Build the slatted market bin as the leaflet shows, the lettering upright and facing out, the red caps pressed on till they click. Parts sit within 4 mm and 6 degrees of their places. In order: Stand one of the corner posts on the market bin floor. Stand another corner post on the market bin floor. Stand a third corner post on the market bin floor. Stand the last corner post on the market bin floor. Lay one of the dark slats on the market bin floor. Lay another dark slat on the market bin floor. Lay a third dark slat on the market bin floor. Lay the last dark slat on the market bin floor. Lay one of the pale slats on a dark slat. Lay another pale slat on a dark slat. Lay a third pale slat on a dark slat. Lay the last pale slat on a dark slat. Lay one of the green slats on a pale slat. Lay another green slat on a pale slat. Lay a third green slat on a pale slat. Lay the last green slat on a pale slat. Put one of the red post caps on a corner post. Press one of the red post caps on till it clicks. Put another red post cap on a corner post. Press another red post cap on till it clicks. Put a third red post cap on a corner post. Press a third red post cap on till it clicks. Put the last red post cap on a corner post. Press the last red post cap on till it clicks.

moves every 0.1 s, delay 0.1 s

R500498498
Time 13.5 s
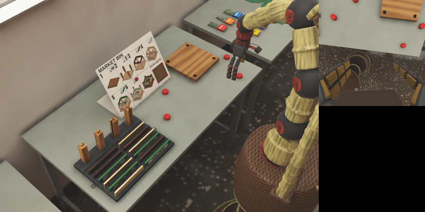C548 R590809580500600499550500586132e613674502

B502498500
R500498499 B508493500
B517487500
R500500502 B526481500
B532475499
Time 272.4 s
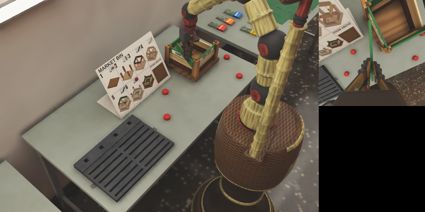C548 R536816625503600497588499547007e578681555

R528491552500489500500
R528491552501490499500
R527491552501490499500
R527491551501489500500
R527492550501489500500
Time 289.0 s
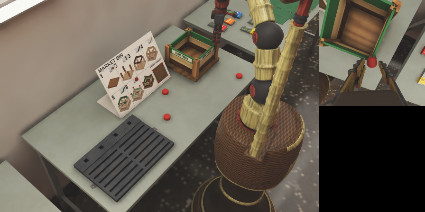C548 R577825671500600500525500597046e593697585

hold
hold
R500498499500500501460
R500497499500500501460
R501497498501500500460
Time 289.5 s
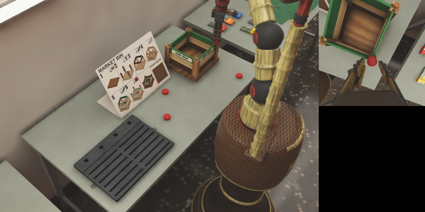C548 R577825671500600500525500597046e593697585

R501498498
R500498498500500500460
R500499499500500500462
R501499499500500500500
hold
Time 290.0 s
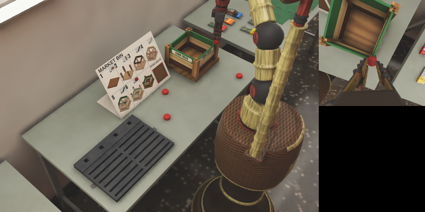C548 R577825671500600500525500597018e593696585

hold
hold
R500500498
R500505499
R500507499
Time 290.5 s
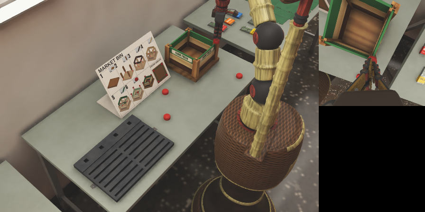C548 R577825671500600500525500597000e593697585

R500505499
R500501498
R500500498
R501500498
R501501498
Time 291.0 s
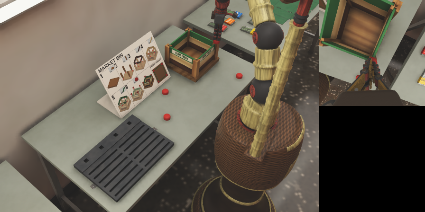C548 R577828671500600500525500597000e593698586

R500503498
R500507497
R500510496
R500514495
R500518495
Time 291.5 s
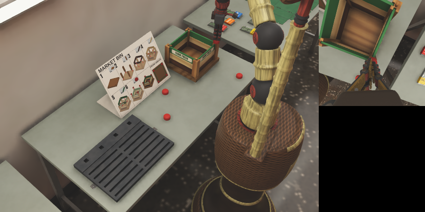C548 R577828671500600502525499597000e592698586

R500522494
R500523494
hold
R501524494
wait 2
R501514496
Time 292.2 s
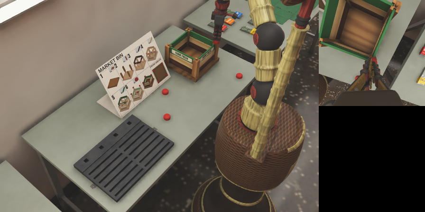C548 R577828671500600502525498597000e592699586

R501504497
R501491498
R503479496499500500540
R511474489500500500540
R520479478500500500540
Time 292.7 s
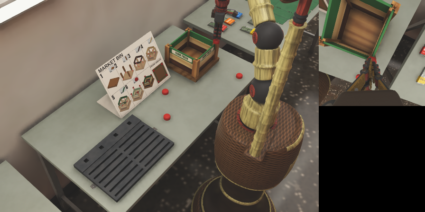C548 R578823670500600500524500597000e594695583

R530498470500500500540
R535514467500500500540
R537526465499500500540
R536530465499501500540
R536531465500501500540
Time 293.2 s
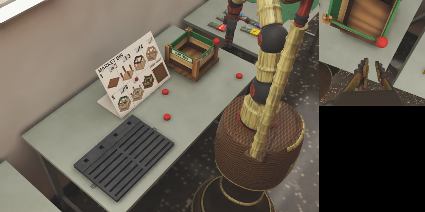C548 R595830654499600500525500597031e601690576

R535532466
R532533468
R529534472
R523535478
R517534484
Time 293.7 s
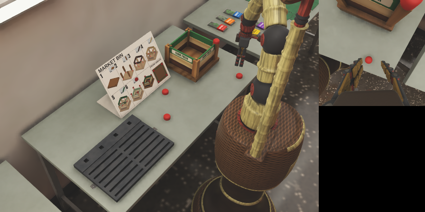C548 R611850639499600500525500597062e609694577

R509529490
R504522494
R501515497
R501509498
hold
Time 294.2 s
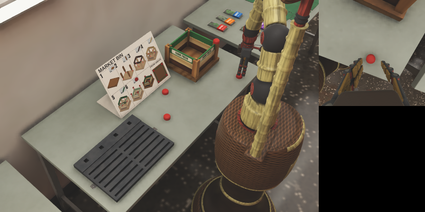C548 R613860637500600500525500597062e610701582

hold
R500498499
hold
hold
R497503498
R494508496
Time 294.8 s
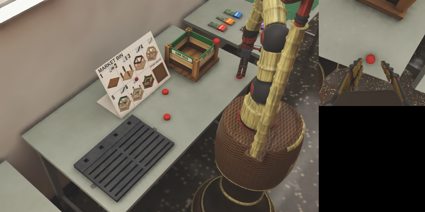C548 R612861637500600500525500597062e610701583

R495512496
R498512498
R500512499
R500509498
R501505498
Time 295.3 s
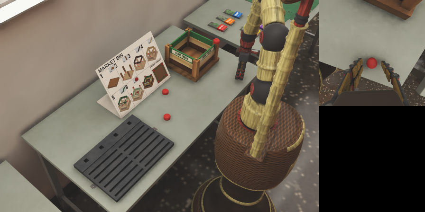C548 R611867636500600500525500597062e609705586

hold
hold
R500498499500500500462
hold
hold
hold
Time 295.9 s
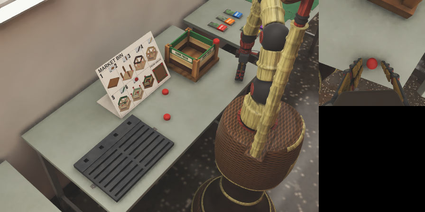C548 R611868636500600500525500597062e609706586

hold
hold
hold
hold
hold
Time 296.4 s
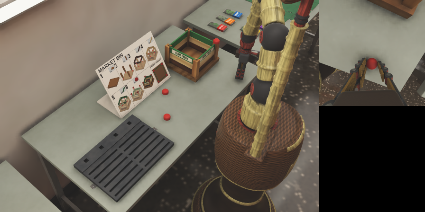C548 R611868636500600500525500597036e609706586

hold
hold
hold
R500496499
R499486499
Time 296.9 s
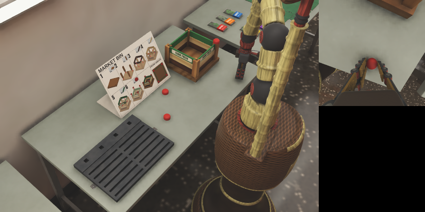C548 R611867636500600500525500597035e609706586

R496474499
R487462498500501500500
R475456496500502500500
R464456496500503500500
R458459497499503500500
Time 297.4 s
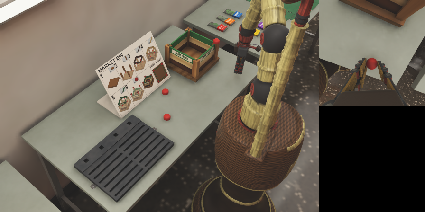C548 R604852636500600501527499596035e604694576

R454463497499503500500
R452465497499503501500
R451467496500503501500
R451467495500504501500
R450468495500504501500
